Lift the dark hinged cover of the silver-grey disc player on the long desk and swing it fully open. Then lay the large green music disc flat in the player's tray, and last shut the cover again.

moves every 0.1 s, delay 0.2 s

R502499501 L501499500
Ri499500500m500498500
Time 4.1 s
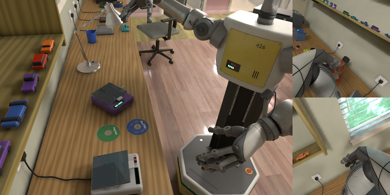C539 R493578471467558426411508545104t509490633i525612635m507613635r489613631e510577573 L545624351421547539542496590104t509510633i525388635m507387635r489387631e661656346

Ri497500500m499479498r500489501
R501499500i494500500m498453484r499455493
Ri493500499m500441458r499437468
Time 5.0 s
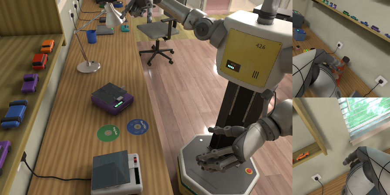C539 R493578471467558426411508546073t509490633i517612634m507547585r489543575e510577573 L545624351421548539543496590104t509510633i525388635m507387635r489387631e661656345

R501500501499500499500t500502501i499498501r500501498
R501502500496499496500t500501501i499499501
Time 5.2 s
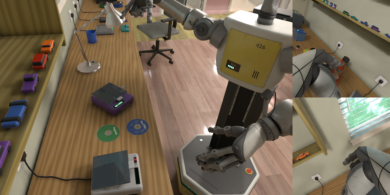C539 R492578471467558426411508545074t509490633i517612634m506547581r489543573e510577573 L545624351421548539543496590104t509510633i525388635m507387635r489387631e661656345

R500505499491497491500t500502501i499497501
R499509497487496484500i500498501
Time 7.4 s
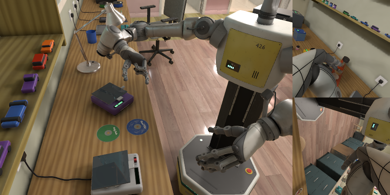C539 R493632437504539408597520512050t511505634i516595636m507547580r490543571e495625554 L545624351421548539542496590104t509510633i525388635m507387635r489387631e661656345

R505523478504527472500t500501500i500499499m500500501r500501500
R506522478503527473500t500501499i500501499r499500500
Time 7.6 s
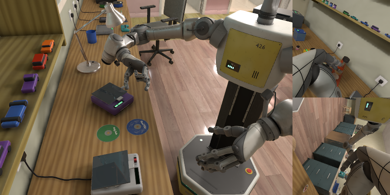C539 R494638432494544411600497492044t512509634i517590636m507547579r490543570e497631555 L545624351421548539542496590104t509510633i525388635m507387635r489387631e661656345

R506522477501527475500t500505500i500497500
R505521476500526476500t500508499i500495500m500500497r500500498
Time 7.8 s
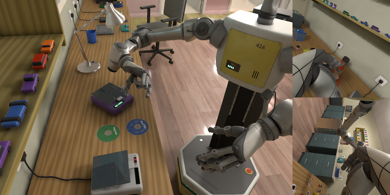C539 R494643427486550414593477472045t512508634i516591635m507547580r490544571e499635555 L545624351421548539543496590104t509510633i525388635m507387635r489387631e661656345

R506521476499525477500t501502497i500499497m500500501r500500501
R506519475498525479500t500501500i500499500m500500501r501500500
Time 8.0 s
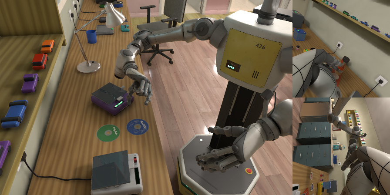C539 R495649422480554419579460453043t512510634i516591635m507547580r489543571e501639556 L545624351421548539543496590104t509510633i525388635m507387635r489387631e661656345

R506518474498524480500t500506499i501494499m500500499r500500499
R506517474497523481500t500499497i500501497m500500501r500500501
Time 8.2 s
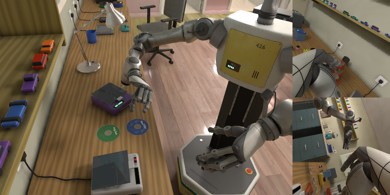C539 R496654417475558423561447440038t513514632i517588633m507547579r489543570e502643554 L545624351421548539542496590104t509510633i525388635m507387635r489387631e661656345

R506517473496522481500t500502499i500499499m500499500r500500501
R506516473496521482500t500509498i500492499m500500498r500500499
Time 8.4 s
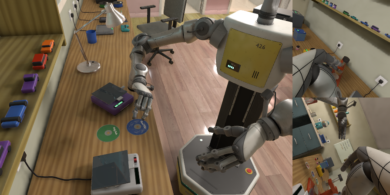C539 R496659411471562427540438432035t513515633i517585634m507547579r489544570e500643551 L545624351421548539542496590104t509510633i525388635m507387635r489387631e661656345

R506516473496521484500t500498498i499501498m500500501r500500501
R505516473497520485500t500500496i500501497m500500501
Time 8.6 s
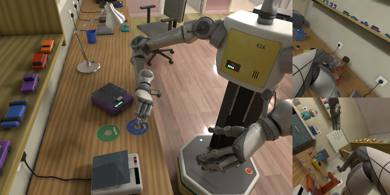C539 R497663405469564430519432429037t513514631i517587632m507547580r489543571e498644545 L545624351421548539542496590104t509510633i525388635m507387635r489387631e661656345

R505516473497519486500t499499500i500502500m500501500r500500499
R505517473497517487500t500496500i500503499m500500501r500501500e515535460
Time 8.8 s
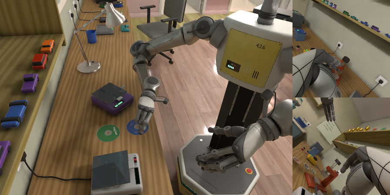C539 R498667399467567433499429430031t514518630i516583631m507547579r489543571e498649538 L545624351421548539542496590104t509510633i525388635m507387635r489387631e661656345

R504516474496516489500t500499496i500499495r500500501e518533461
R502516476497515490500t500498496i500500495m500500501r500500501
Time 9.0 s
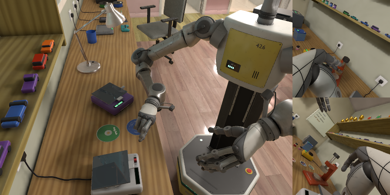C539 R499672393466569436481429432033t514517629i517585631m507547579r489543571e500656529 L545624351421548539542496590104t509510633i525388635m507387635r489387631e661656345

R500517479497513492500t501502495i500498495
R497517481497511493500t500503500i500498500
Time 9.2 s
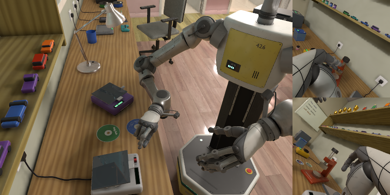C539 R500676387465571438467429437035t513515627i517585627m507547581r489544572e503663521 L545624351421548539542496590104t509510633i525388635m507387635r489387631e661656345

R495517484498509494500t500508500i500492499m500500497r500500497 L501499502
R492516487499507495500t500501499i500499499m500499500r500499500
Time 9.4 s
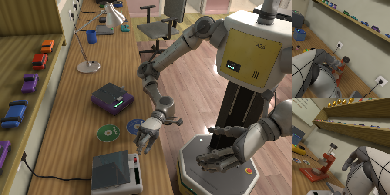C539 R499680382465572440457431442033t514516625i517584625m507547580r489544571e508669514 L545624351421548539542496590104t509510633i525388635m507387635r489387631e661656345

R491515490499506497500t499500501i500498499m500499500r500499500e508507485
R490513493499504498500t500505498i501495498m500500498r500500499
